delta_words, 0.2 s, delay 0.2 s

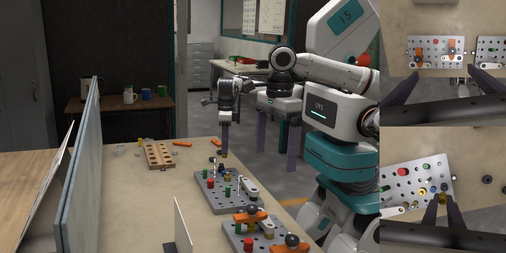R 138 500 1278, 0 100 1, 14 -1 99, 21. L 222 350 841, 0 100 0, -37 0 93, 128. Base. Camera 1476, 0 30 95, 100 0 0

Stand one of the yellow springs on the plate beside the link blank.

R right 20 up 24 near 117 tipnear 1 ccw 3 close 21 L right 0 tipaway 0 B500500500
